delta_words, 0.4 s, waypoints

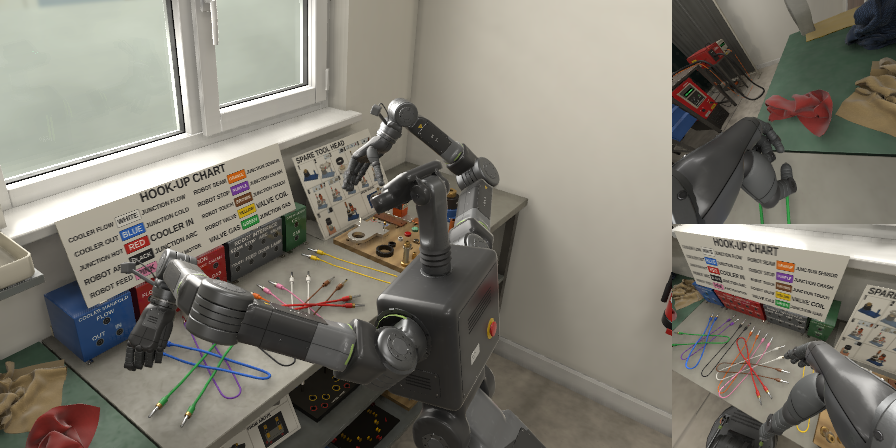R 88 643 1446, -6 79 -61, -79 34 51, 96, tips 15 -12 123, 21 106 124, 4 106 125, -13 107 122, -28 104 102. L -407 860 958, -22 97 4, 18 0 98, 8, tips 18 -30 107, 18 -64 107, 6 -43 74, -10 -40 66, -21 -39 60. Base. Camera 974, 1 47 88, 100 -2 0

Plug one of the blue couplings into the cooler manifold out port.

R right 1 tipaway 0 L right 1 tipaway 0 open 1t500501500i500500500m500500500r499500500l500500500 B498453417
